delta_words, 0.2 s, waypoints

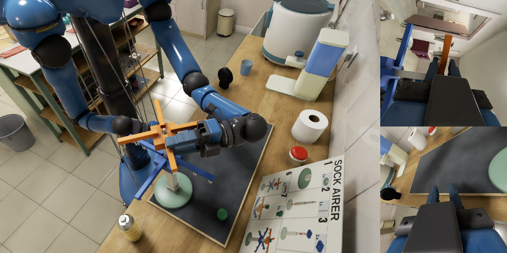R -64 708 529, 88 47 5, -18 44 -88, 28. L -49 430 298, -96 0 -27, 0 -100 0, 28. Base. Camera 1832, 0 76 65, 100 0 0

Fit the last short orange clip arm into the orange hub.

R right 0 L away 1 tipaway 0 open 1 B500500500
